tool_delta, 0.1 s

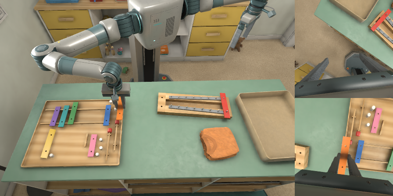R -155 773 487, -1 100 0, -100 -1 0, 29. L 532 631 848, 0 100 0, -73 0 -68, 128. Base. Camera 1658, -1 82 57, 100 1 0

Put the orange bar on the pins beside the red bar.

R494428499501500502492 L500500500500500500500 B500500500
